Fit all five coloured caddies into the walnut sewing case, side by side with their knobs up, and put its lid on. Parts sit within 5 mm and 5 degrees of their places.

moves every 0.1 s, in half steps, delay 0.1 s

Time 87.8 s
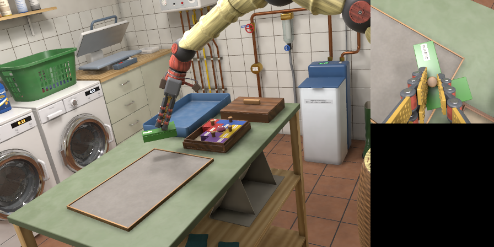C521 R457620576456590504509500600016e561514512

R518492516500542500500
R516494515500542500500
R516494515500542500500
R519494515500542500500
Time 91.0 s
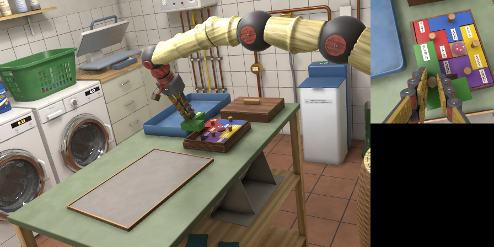C521 R481624600531590530572498431016e544542517

R511520505
hold
hold
hold
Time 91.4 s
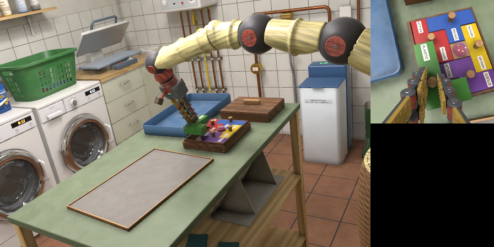C521 R482628601531590530572499430016e544544518

hold
R506506499
R507514500
R507518500
R506514502
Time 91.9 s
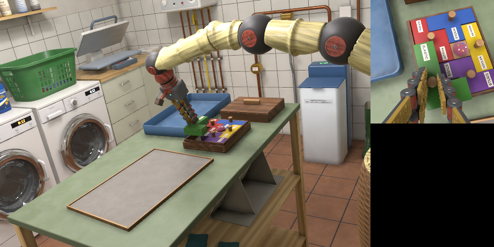C521 R482630601531590530572498430016e544545518

R504512501
R506512499499500502500
R506512499
R506512499
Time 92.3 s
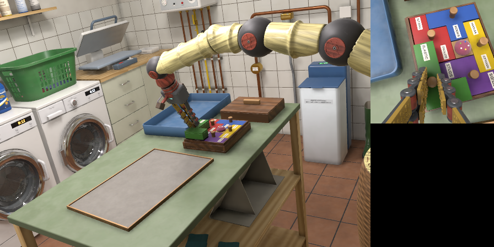C521 R483634602531590530572498430016e544547519

hold
R504500498
hold
hold
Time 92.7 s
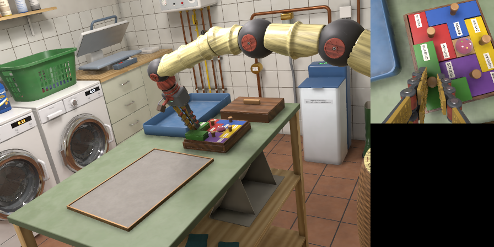C521 R483636602531590530572498430016e544548519

hold
R504510498
R504526498
R506532499
R506524499502500501511
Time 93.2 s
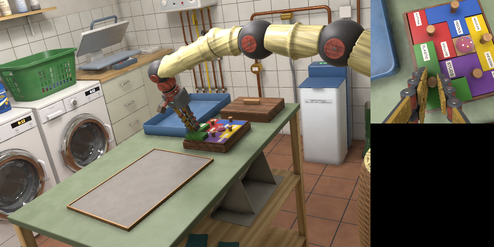C521 R483639602531591529572498430016e544549519

R506508499
hold
hold
hold
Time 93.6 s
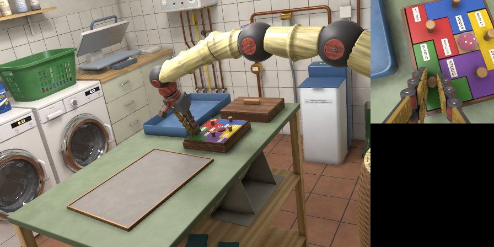C521 R483642602530590530572499430016e543550519

hold
hold
hold
R506500499
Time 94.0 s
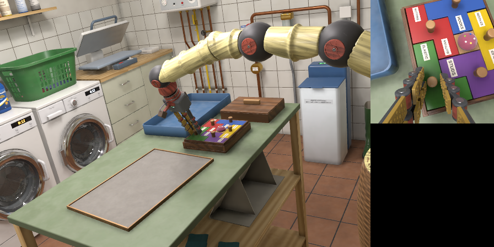C521 R483642602530590530572499430027e543550519

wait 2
R502486494
R499468490
R503442488
R517428489500498500507
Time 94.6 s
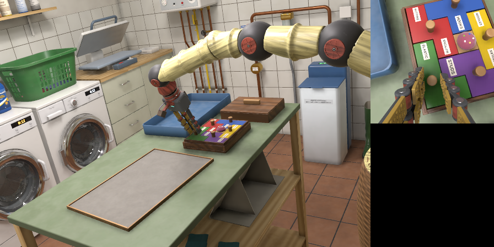C521 R482640601530590530572499430027e543549519

R544434498500488500500
R569452507500480500500
R582468513500478500500
R579476514502480501500
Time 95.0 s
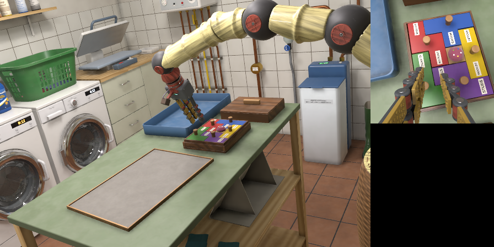C521 R489628600528590533577499436028e550532516

R563486513501484498500
R545490508500490500500
R526494505500496500500
hold
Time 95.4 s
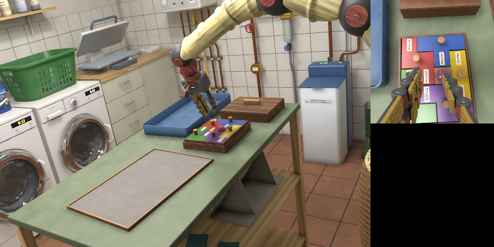C521 R502625603524590536584500445034e559520514

hold
R503496499
hold
hold
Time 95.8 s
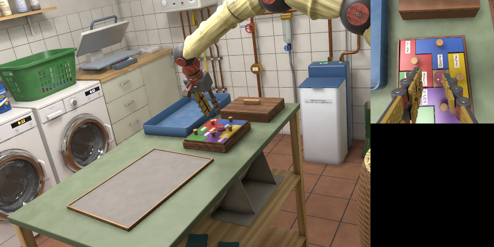C521 R503625603524590537584500445034e560519514

R513496509500492500500
R523496520500482500500
R540496533500472500500
R548494543500466500500
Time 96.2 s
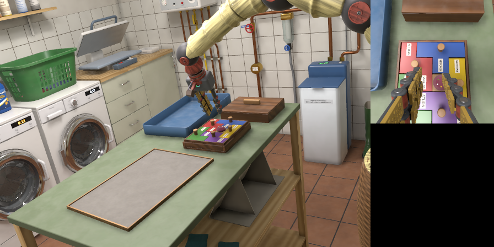C521 R505625606521590538588500452034e561518515

R554494549500462500500
R555494550500460500500
R555496550500458500500
R554494549502458501500
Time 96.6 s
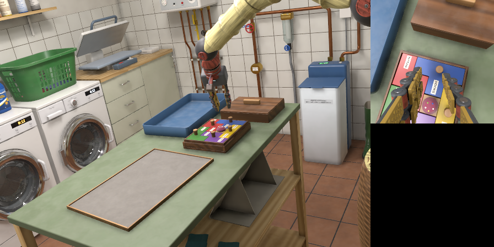C521 R516625616510590542597500477034e570512517

R554494549502458501500
R557494549500458500500
R555494550500458500500
R554496549500458500500
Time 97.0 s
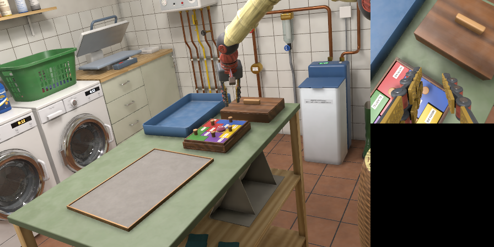C521 R526624626497590543600500506034e580508521

R555496548501458498500
R554494549501458498500
R555494548502458501500
R553494547502458501500
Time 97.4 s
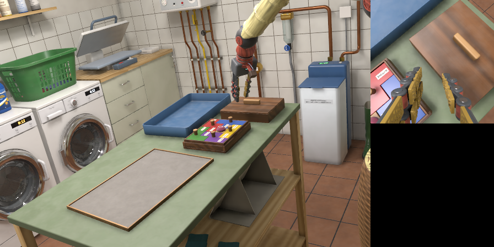C521 R537624636485590541594500534034e589508526

R553494547500458500500
R553496547501456498500
R553496547501456498500
R553494547503458499500
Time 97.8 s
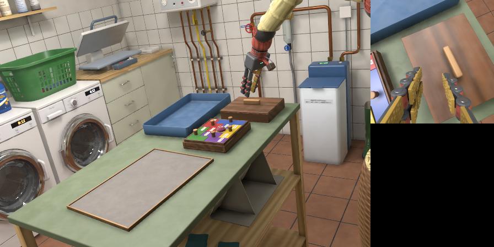C521 R547624646474590534580500560034e598511534

R550492544502460501500
R549494539500462500500
R538496530500470500500
R527496520502480501500
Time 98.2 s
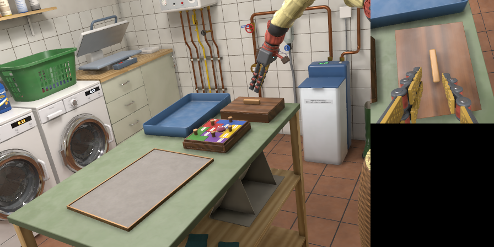C521 R557624655465590526561501579034e605518542

R512496508502490501500
hold
hold
R501496496501500498500
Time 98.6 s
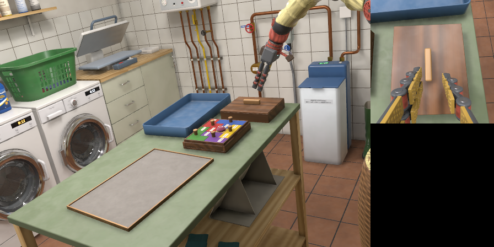C521 R560624658463590524555501583034e608521545

hold
R499496497
hold
hold
hold
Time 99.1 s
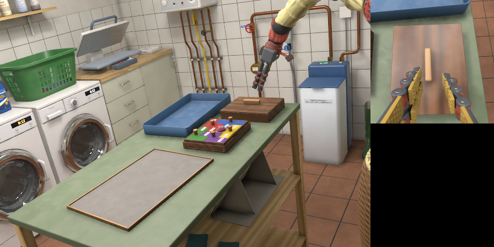C521 R559624658464590524555500583034e608521545

R498496496
R496496495
hold
hold
hold
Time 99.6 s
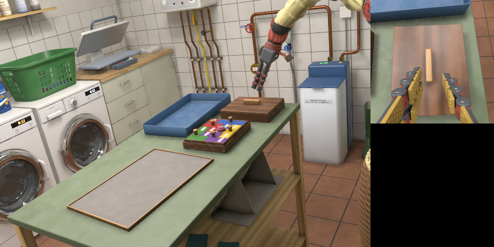C521 R559624657464590524555500583034e607521545

R493510500
R481526504
R467546507500502500500
R462552511
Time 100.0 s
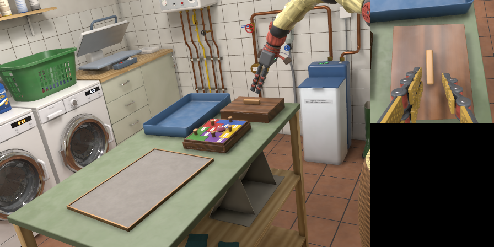C521 R556628658464590524555500583034e606524546

R465552510
R475542510
R484528506
R492518502
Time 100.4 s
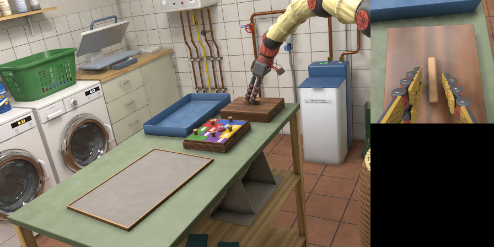C521 R550638661464590524556500583034e602533550

R496508499
hold
hold
R501498496500500500466
